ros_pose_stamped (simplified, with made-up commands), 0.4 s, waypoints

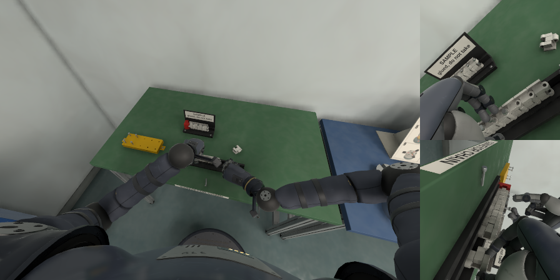R 444 -49 50, 88 2 -48, 0 100 4, 10, tips 15 30 125, 15 66 125, 7 44 66, -10 42 59, -22 41 53. L 446 97 77, 4 4 -100, -99 12 -3, 24, tips 15 -27 124, 24 -68 125, 6 -63 122, -10 -41 66, -21 -39 60. Base. Head 7 54. Camera 122 8 652, 59 7 -80, 12 -99 0
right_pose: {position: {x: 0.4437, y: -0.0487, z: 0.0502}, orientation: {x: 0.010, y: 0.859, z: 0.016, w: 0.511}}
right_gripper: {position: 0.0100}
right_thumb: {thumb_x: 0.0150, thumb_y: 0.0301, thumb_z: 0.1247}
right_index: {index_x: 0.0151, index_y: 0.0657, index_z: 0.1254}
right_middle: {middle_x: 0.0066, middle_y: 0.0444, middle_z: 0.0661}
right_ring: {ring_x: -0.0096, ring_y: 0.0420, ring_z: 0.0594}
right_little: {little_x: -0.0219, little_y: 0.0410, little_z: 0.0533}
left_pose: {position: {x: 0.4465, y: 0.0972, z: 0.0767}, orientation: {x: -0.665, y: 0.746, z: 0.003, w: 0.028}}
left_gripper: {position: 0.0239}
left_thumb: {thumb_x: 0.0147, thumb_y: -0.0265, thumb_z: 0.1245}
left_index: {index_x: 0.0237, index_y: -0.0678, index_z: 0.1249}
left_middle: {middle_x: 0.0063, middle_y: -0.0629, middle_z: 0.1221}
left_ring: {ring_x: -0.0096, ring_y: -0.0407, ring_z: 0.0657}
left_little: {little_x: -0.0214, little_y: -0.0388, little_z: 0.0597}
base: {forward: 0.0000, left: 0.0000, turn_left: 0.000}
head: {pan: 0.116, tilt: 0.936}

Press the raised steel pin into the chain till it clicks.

right_pose: {position: {x: 0.4445, y: -0.0485, z: 0.0497}, orientation: {x: 0.010, y: 0.859, z: 0.016, w: 0.511}}
right_gripper: {position: 0.0000}
right_thumb: {thumb_x: 0.0150, thumb_y: 0.0353, thumb_z: 0.1237}
right_index: {index_x: 0.0162, index_y: 0.0604, index_z: 0.1245}
right_middle: {middle_x: 0.0065, middle_y: 0.0443, middle_z: 0.0657}
right_ring: {ring_x: -0.0097, ring_y: 0.0420, ring_z: 0.0595}
right_little: {little_x: -0.0217, little_y: 0.0410, little_z: 0.0533}
left_pose: {position: {x: 0.4453, y: 0.0979, z: 0.0623}, orientation: {x: -0.665, y: 0.747, z: 0.008, w: 0.023}}
left_gripper: {position: 0.0278}
left_thumb: {thumb_x: 0.0156, thumb_y: -0.0268, thumb_z: 0.1245}
left_index: {index_x: 0.0244, index_y: -0.0684, index_z: 0.1254}
left_middle: {middle_x: 0.0063, middle_y: -0.0721, middle_z: 0.1286}
left_little: {little_x: -0.0213, little_y: -0.0387, little_z: 0.0597}
base: {forward: -0.0001, left: 0.0000, turn_left: -0.001}
